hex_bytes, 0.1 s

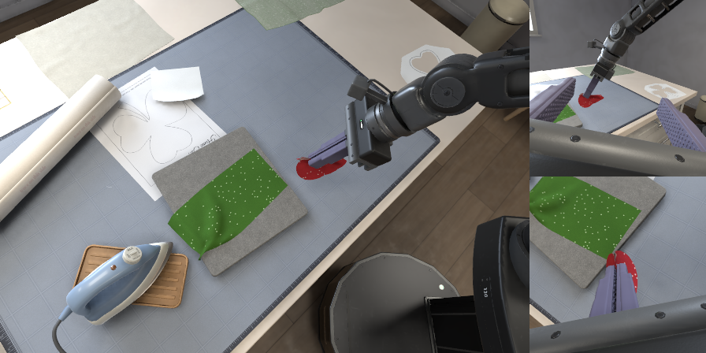R 154 536 278, -48 88 0, 5 3 100, 2. L 280 368 -72, -4 7 100, 98 17 3, 110. Camera 637, 9 91 40, 100 -10 0

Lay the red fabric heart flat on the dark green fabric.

89A7C785D87181E749FFF800800800800800800000
